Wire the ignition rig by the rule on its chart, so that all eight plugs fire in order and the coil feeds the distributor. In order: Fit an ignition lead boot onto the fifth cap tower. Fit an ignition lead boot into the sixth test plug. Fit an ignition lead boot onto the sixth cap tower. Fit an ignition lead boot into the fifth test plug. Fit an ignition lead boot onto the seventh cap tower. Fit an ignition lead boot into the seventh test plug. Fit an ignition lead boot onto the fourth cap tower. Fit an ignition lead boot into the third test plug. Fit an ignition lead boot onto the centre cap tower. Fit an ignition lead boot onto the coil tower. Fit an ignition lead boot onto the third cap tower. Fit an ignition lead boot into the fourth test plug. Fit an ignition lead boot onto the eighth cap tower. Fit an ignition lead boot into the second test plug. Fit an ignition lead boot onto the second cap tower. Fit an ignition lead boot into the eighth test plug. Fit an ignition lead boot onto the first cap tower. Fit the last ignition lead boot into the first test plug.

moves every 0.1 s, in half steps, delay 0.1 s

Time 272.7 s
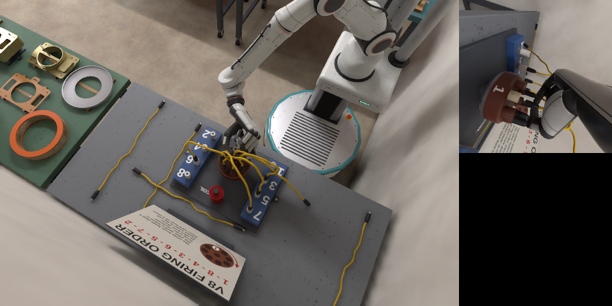C569 R506742344456534417587494451001t525549654i526579656m509564589r485562579l468560572e571640432

hold
R501508501500500497500
R500514503498500496500
R499518501497500494500
R499520501495500493500
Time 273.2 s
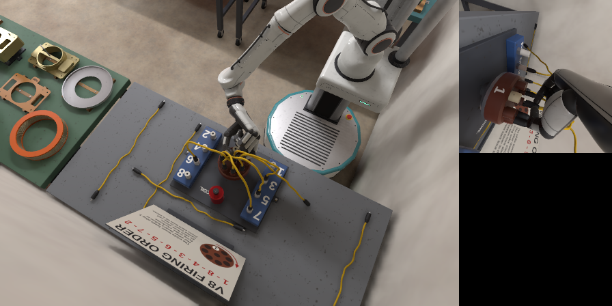C569 R506743344456535417587493451001t525549654i526579656m509564589r485562579l468560572e570641431

R500522500
R500518500
R500518500t502514494
hold
hold
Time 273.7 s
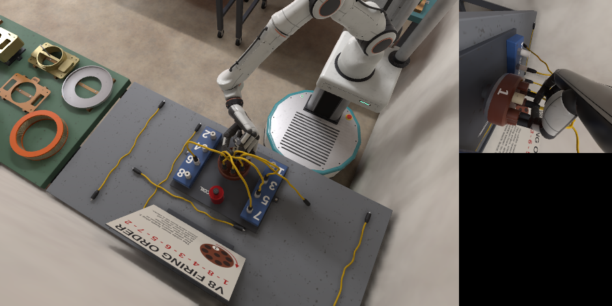C569 R506744344457535416587489451001t522550653i526579656m509564589r485562579l468560572e568643431

hold
hold
R501506499
R503498500
R503494500
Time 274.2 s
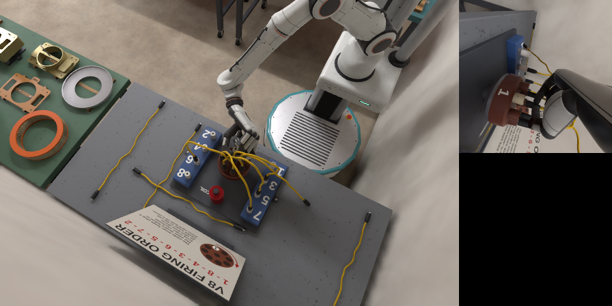C569 R506744344457535417587489451001t522550653i526579656m509564589r485562579l468560572e568643431

R501492499
Rt503512495i503486493
Rt502510495i502489494
Rt502512495i502487493
Rt502514494i502486492
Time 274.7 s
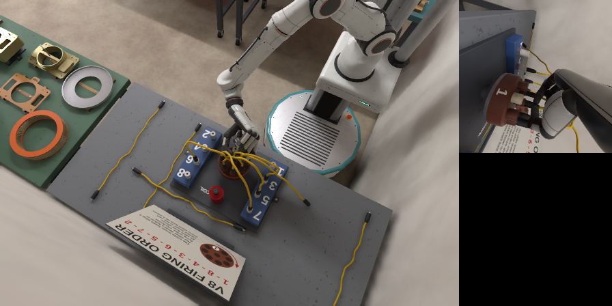C569 R506744343458535416587489451002t524549654i526579656m509564589r485562579l468560572e569643431

Rt501511495i502489494
Rt501504498i501496498
R503496500t500499500i500501500
Rt500499500
Rt500498500i500502500
Rt500498500i500502500
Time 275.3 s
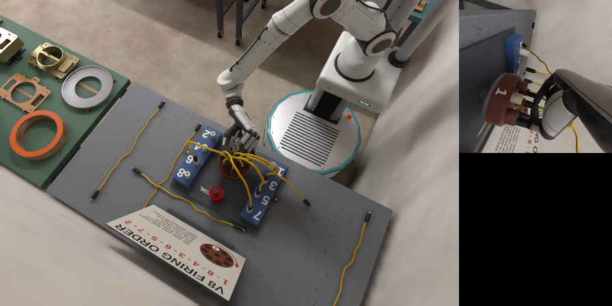C569 R506743343457534416587489451004t524547654i526580657m509564589r485562579l468560572e569643431

Rt500494500i499507500m500499503r500499502l500499502
Ri499509499m500499508
Rt500498501i499507500m500499508r500497508l501497507
Rt501501501m499500509r500498505l502496506
Rm499499508r500498509l501498507
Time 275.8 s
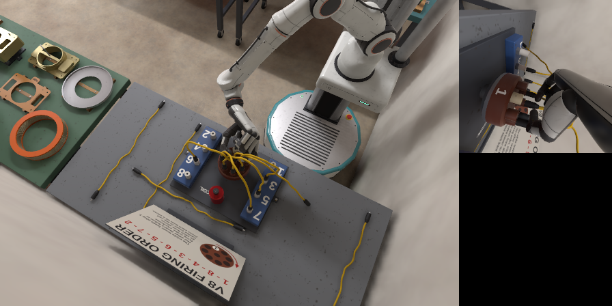C569 R506743343458534416587489452013t524542654i525590656m509563597r486559585l469557577e569643431

R501500501m500499507r500499507l501500505
Rm500500503r500499506l500501504
R503500503i500499500m500500502l501500503
R504498504
R509496514r500500501
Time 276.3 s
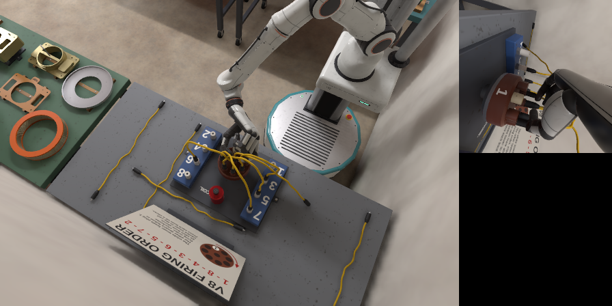C569 R506744343458535416587489452012t525543655i525590657m509562605r486557593l469556584e568643431

R515494525
R528486547
R538478562503502500500t500499500i500501500
R551476551511514499500
R559478530520528496500
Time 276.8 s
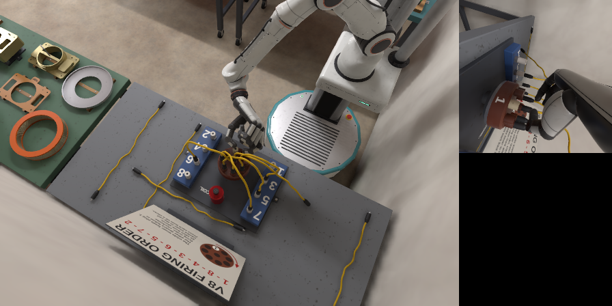C569 R512741355455536418586490449012t525543655i525591657m509562605r486557594l470556585e576633437

R567486510528538493500
R566500490532544491500
R567508471531546487500
R569510457526548483500
R573508450519546482500
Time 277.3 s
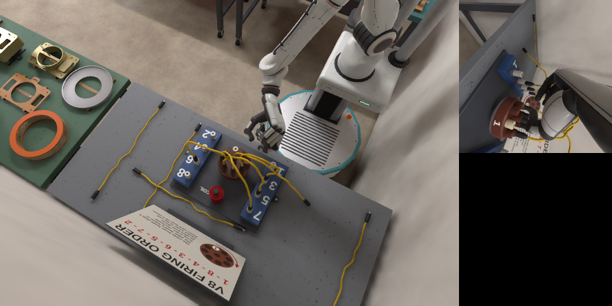C569 R527741355435555448563500422013t525542655i525591657m509562605r486557594l470556585e601618437

R573506447512542481500
R571504451506538481500
R569504454501534482500
R565504459498528482500
R558504461496524483500
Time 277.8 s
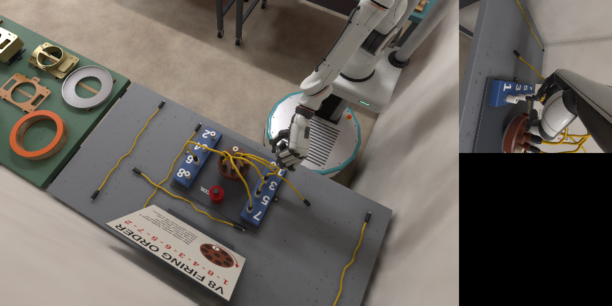C569 R547745344433573485525503403013t525542655i525591657m509562605r486557594l470556585e620613433

R555508463495522485500
R555510466495520485500
R555508469495520485500
R551508471497518486500
R551510471497518486500
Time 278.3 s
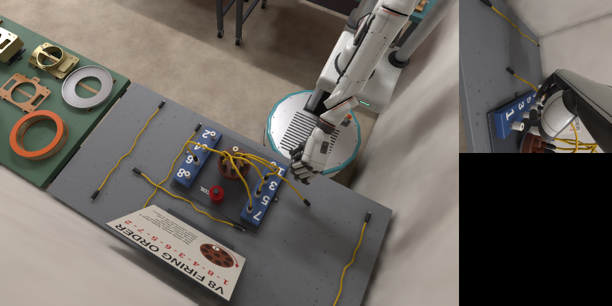C569 R561748336442581495505498400013t525542655i525591657m509562605r486557594l470556585e623613430

R550508469497520486500
R548508471497520489500
R548506474498520490500
R550508475499522489500
R550508475501522490500
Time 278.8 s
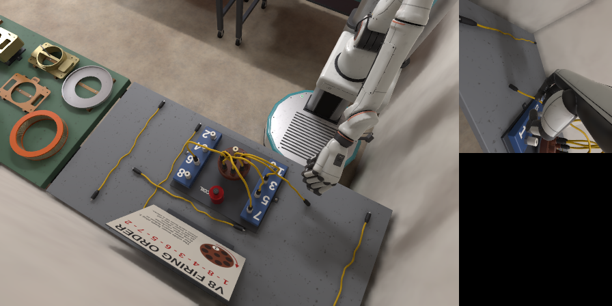C569 R575751329451587504486497401013t525542655i525591657m509562605r486557594l470556585e626615423

R547506478501522493500
R539504484503520494500
R528502490501514496500
R515500498501506499500
R506498500501502499500
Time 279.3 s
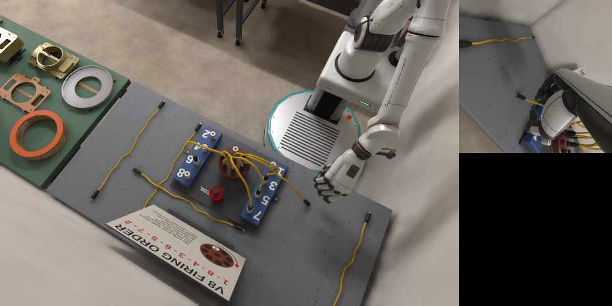C569 R587753324458590514467500406013t525542655i525591657m509562605r486557594l470556585e630617417

hold
hold
hold
hold
R496498504
hold
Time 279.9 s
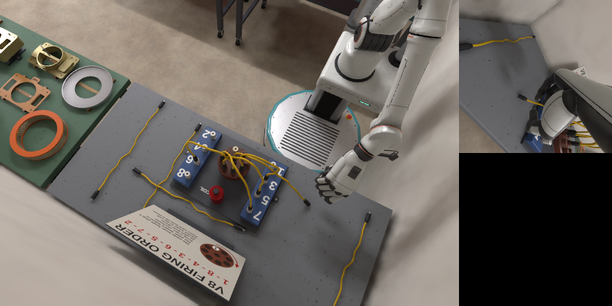C569 R588753324459590515466501406013t525542655i525591657m509562605r486557594l470556585e630617416

hold
hold
B504500500
B515500500
R497500500 B529501500
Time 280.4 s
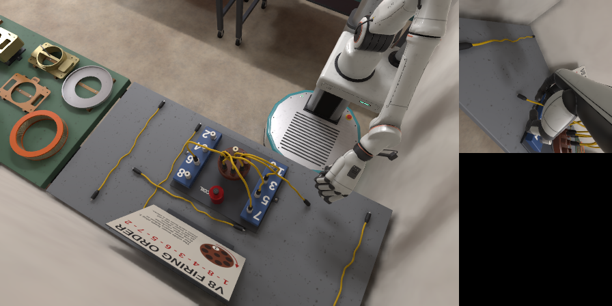C569 R587753323459590515466501406013t525542655i525591657m509562605r486557594l470556585e628617414

R494502497500500500500 B536501500
B533501500
B518500500
hold
hold
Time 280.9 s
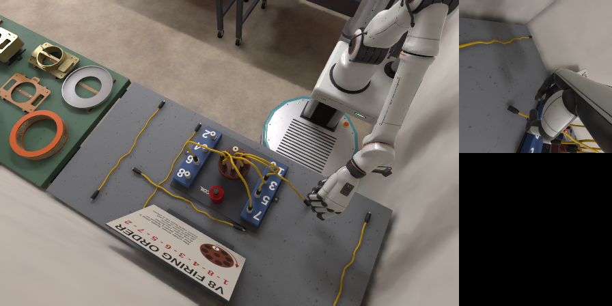C569 R579754309459590516466501406013t525542655i525591657m509562605r486557594l470556585e622617403

hold
R499502499
hold
hold
R503494503504498498500
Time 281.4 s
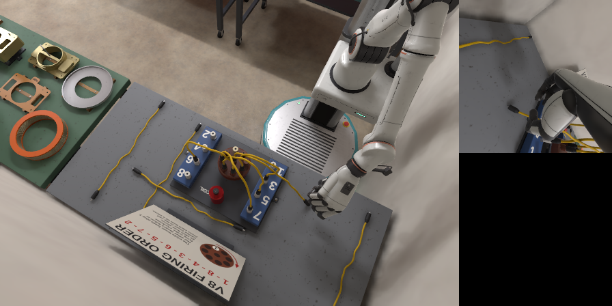C569 R580753311459590515466501406013t525542655i525591657m509562605r486557594l470556585e623617403

R503494503507498495500
R499512504501500499500
R490536508494502503500
R486562509
R485574508497500500500
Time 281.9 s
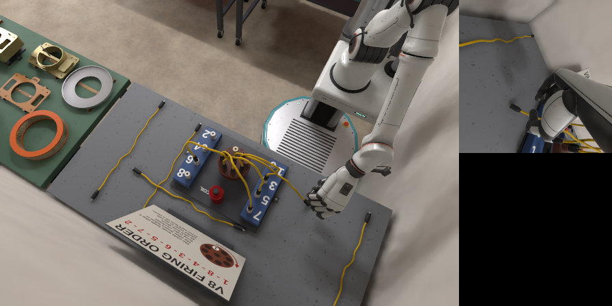C569 R579758312459590516466501406013t525542655i525591657m509562605r486557594l470556585e621619398

R489562509
R493538507
R496516504
hold
hold
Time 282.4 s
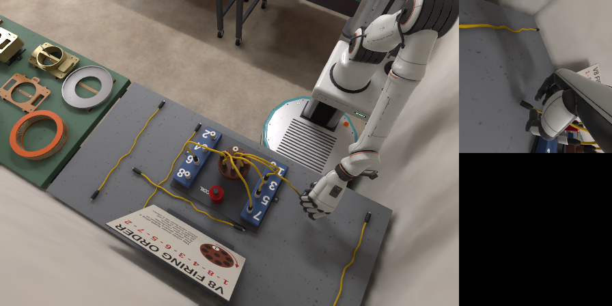C569 R577770312459590515466501406013t525542655i525591657m509562605r486557594l470556585e619623391

hold
R500504503500506500500
R497510503499512499500
R496516504499518499500
R496518504499520499500
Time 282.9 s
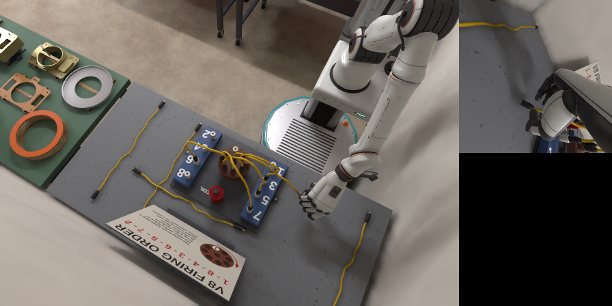C569 R577771313460590517462500407013t525542655i525591657m509562605r486557594l470556585e619624390

R497520503499514499500
R496518504500508500500
R496514504
R497510503
R499504501500500500500
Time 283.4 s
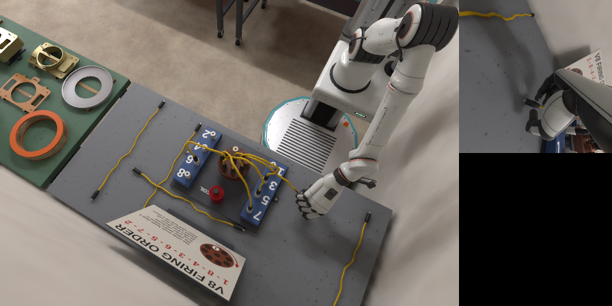C569 R576777314463591521452500412013t525542655i525591657m509562605r486557594l470556585e619628385

hold
hold
Rt500504500i500497500
Rt500506500i500494500
hold
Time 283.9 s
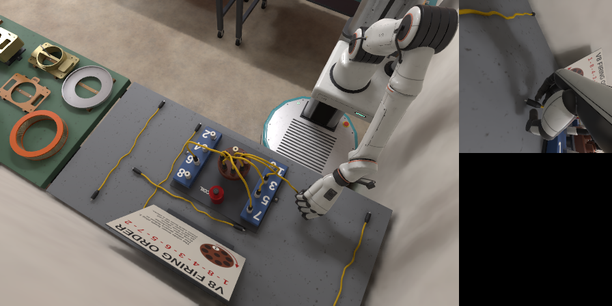C569 R576778314463591521452501412009t525545655i525589657m509562605r486557594l470556585e619628384

Ri501494500
Rt500502500i501494500
Ri501494499
Rt500499499i500499499
Rt501505497i501494496m500500498r500500498l500500498
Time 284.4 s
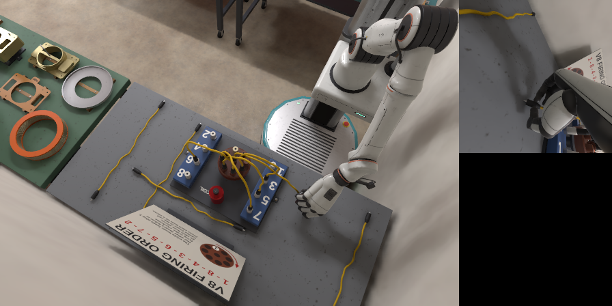C569 R576778314463591521452501412003t525548655i526582657m509562605r486557594l470556585e619628384

Rt501511494i502489493m500500495r500500496l501500496
Rt502515493i503485492r500500496
Rt502515493i503485492m500500495r500500496l501501496
Rm500500496r500500496l501501496
Rt501514494m500500496r500500496
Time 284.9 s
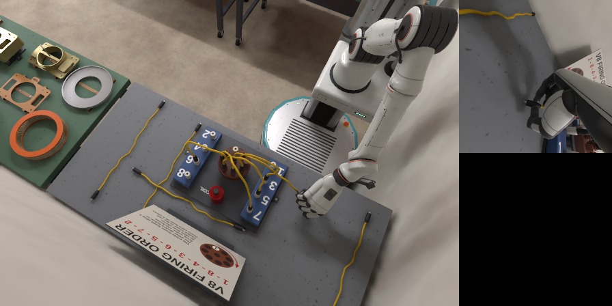C569 R576778314463591521452501412000t525550653i528580656m509562599r486557589l470556580e619628384

Rm500500496r500501496l500501497
Rm500500496r500501496l500501497
R499496501t502514494m500500496r500501496l500501497
R497486503i501485492m500500496r500501496l500501497
R492472503
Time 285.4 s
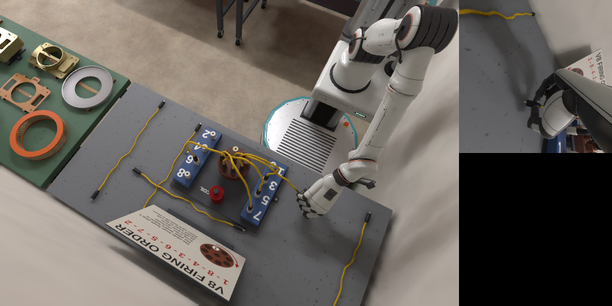C569 R575777314463591521452501412000t524550653i527581656m509562592r486558582l469558574e619628385

R483448498497504503500m500502498r499502498l500501498
R474428493496506504500
R464406483496508507500
R455394478495510509500t502515494m500501499r500502499
R452392475493512510500
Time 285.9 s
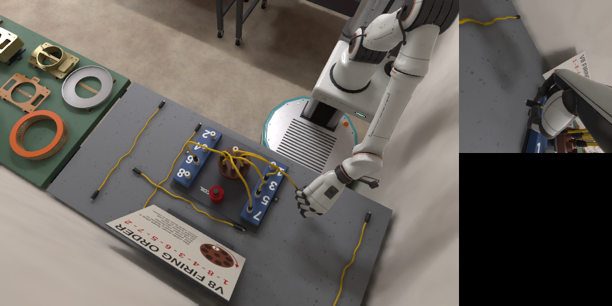C569 R569759310460590520448495415001t524550653i526581656m509564590r486560580l469559572e619622393

R449394478493512510500
R445396477495514512500
R439396474496516510500
R435404473498518509500
R428408472499520510500
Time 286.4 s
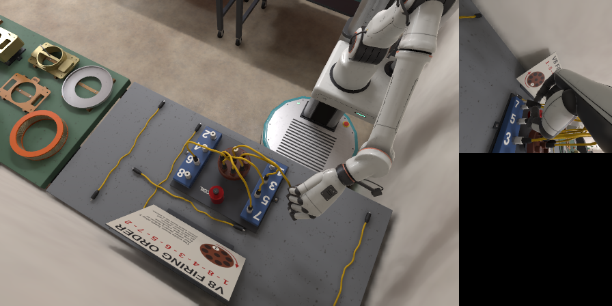C569 R553731303456587520438486423001t524550653i526581656m509564589r486561579l469559572e619618401

R421414471500522508500
R415420469503524508500
R404434472505526507500
R395446475504528504500
R390470487506530500500
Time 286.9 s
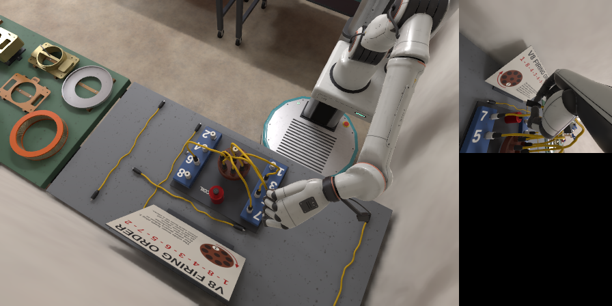C569 R530709295457584533422484439001t524550653i526581656m509564589r486561579l469559572e613623393

R392492496507528498500
R393518511508526494500
R395540523507526490500
R403560536507522490500
R414574546510518492500
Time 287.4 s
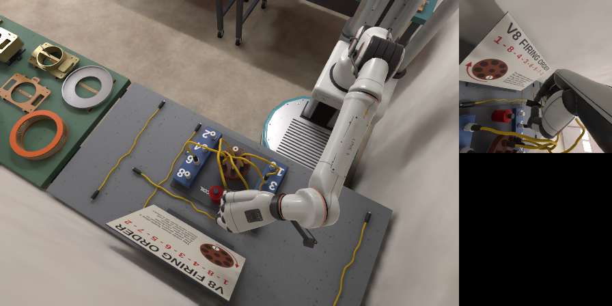C569 R500715298478584550407497463001t524550653i526581656m509564589r486561579l469559572e592649373

R439582558515512498500
R465584565523504505500
R490574564526496510500
R507564558526492513500
R510544542517492511500
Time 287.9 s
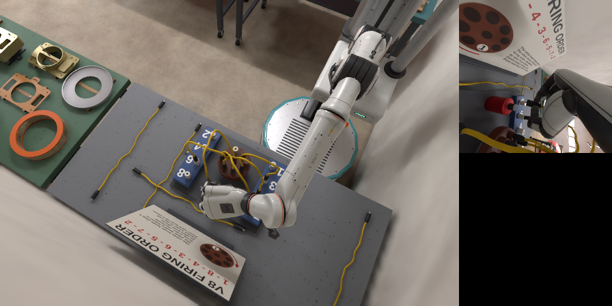C569 R490734313479573565406502467001t524550653i526581656m509564589r486561579l469559572e586656371

R506530529
R501512517501498501500
R500504508
hold
hold
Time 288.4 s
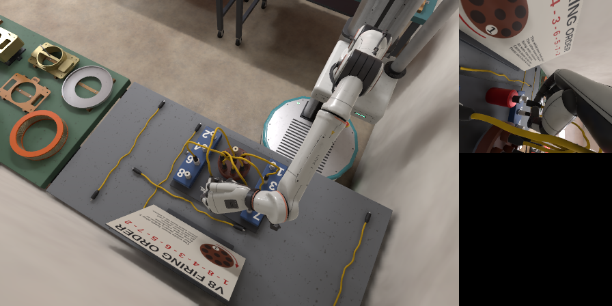C569 R491740319474568569407501464001t524550653i526581656m509564589r486561579l469559572e587654372

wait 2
R501498501
hold
R503498503
hold
R501498501
hold
R496502504
R490508508
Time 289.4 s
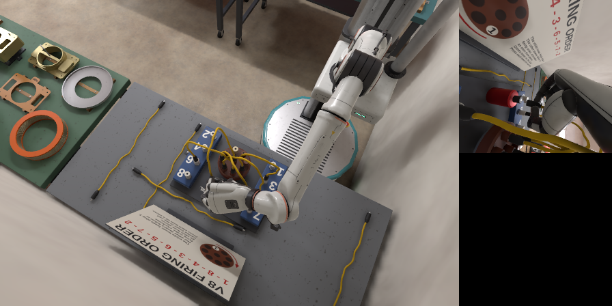C569 R491740319474568569407501464001t524550653i526581656m509564589r486561579l469559572e587654372

R489514509
R489518509
R489514509
R489508509
R491504510
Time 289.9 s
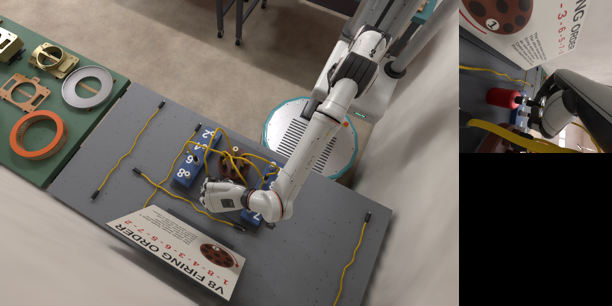C569 R487744321474568569407501464001t524550653i526581656m509564589r486561579l469559572e585656372

R491504510
R497504503507500504500
R506502497519500512500
R511502491525500517500
R511502491528500517500
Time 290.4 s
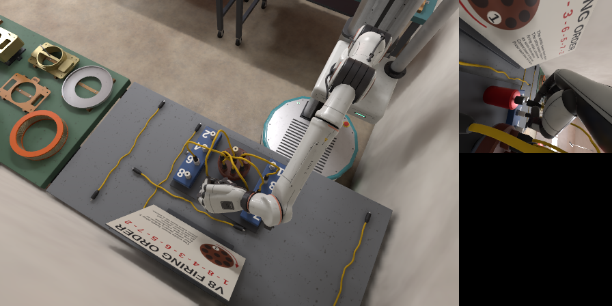C569 R487745321471560574407499464001t524551653i526581656m509564589r486561579l469559572e585659370

R510504492529502516500
R508504491529502516500
R508504494519500512500
R506504500509500505500
hold
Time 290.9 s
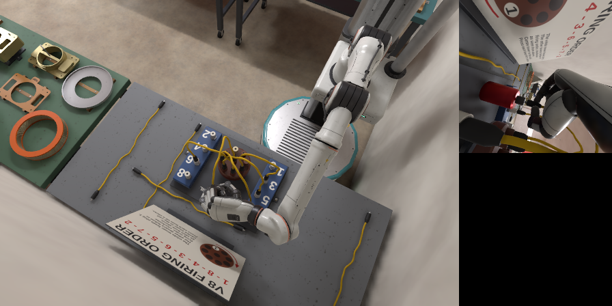C569 R488744319465540585407494464001t524551653i526581656m509564589r486561579l469559572e586674362

hold
R503508503500500503500
R504514504499498504500
R506520505497498506500
R506522505497500506500
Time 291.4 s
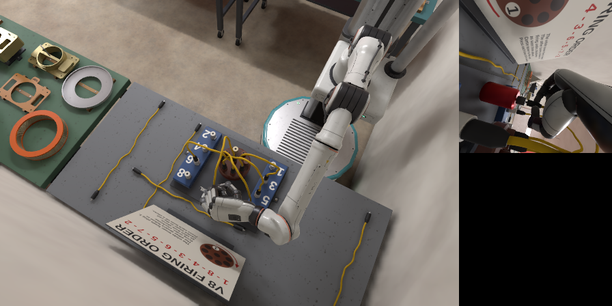C569 R488744319463539584407490464001t523551653i526581656m509564589r486561579l469559572e587674362

R504524504
R503526506
hold
hold
R503518506
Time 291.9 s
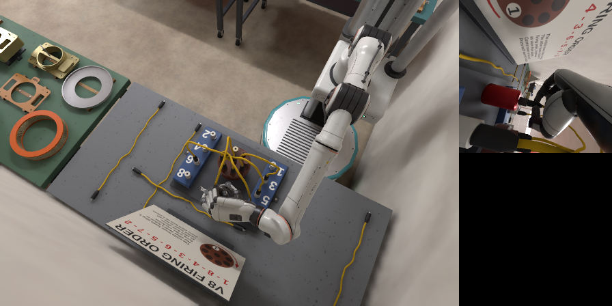C569 R488746319463539584407488464000t522552652i526582656m509564589r486561579l469559572e587675362

R503516506
R504510504
R503504503
R503500503
R503496503
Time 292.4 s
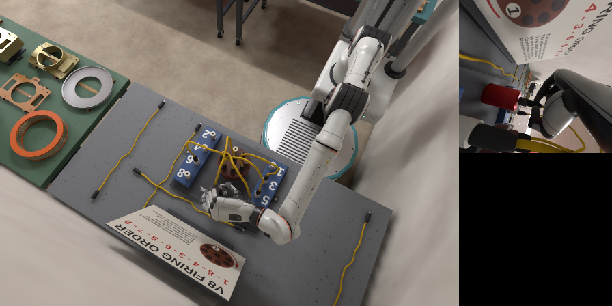C569 R488746319463539584407489464000t523551653i526581656m509564589r486561579l469559572e587675362

hold
hold
Ri503484492
Rt502509497i502489495m500499504r500499502l501499502
Rt501500500i500500498m500497510r500498506l501498507
Rt501493502i499507500m500499509r500495510l502496508
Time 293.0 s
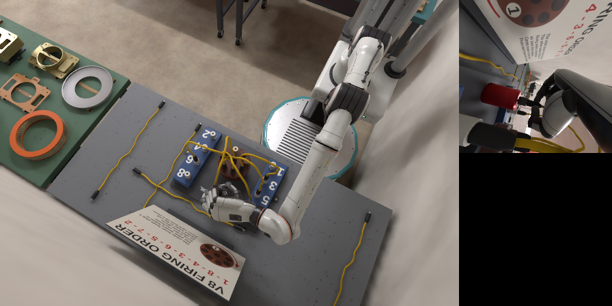C569 R488745319463539584407489464000t524551653i526582657m509563591r486560581l469558573e587675362

Rt501492502i499508500m500499506r500497511l501498510
Rt501492502i499507501m500500503r500499507l500499507
Rt500497500i500503500m500500503r500500503l500500506
Ri500500499m500500503r500500502l500500504
Rt500501500i500499500m500500503
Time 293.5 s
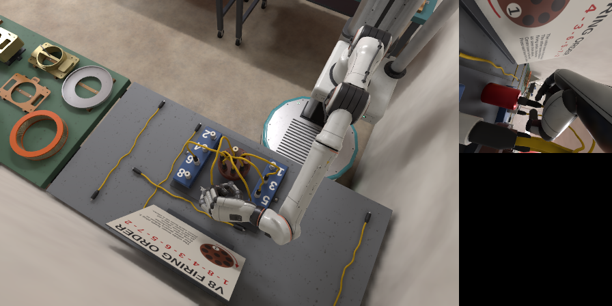C569 R489745319463539584407489464013t525542655i525591657m509562600r486557593l470555585e587675362

Rt500501500i500499500m500500503
R500500503m500500503
Rl501500499
R501498499l501500498
R505496491
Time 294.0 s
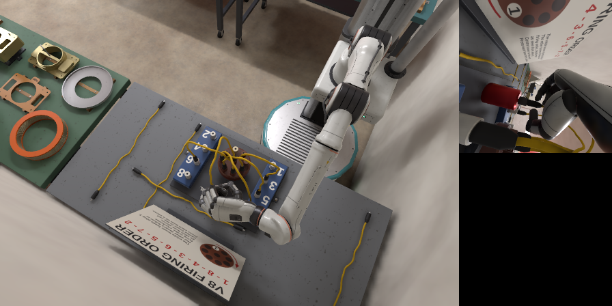C569 R489745319463539584407489464011t525543655i525590657m509561605r486557594l470555587e587675362

R509494478l500500498
R515488457
R521480438t500497500i500502500
R521450435493498502500t499492500i499508500
R517416443486494503500t498487504i498513504
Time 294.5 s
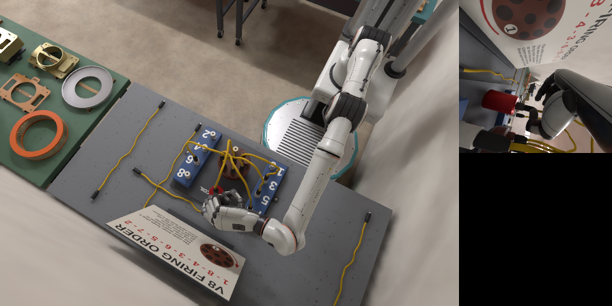C569 R492742307463540584407489464013t525542655i525591657m509562605r486557594l470555585e590688357

R511384461480494504500t495485513i497516514
R506372478479494502500t497486518i498516520
R504372498483496504500t500484516i499514514
R506372514492500506500t502484509i500509506
R511376526497504506500i500509501
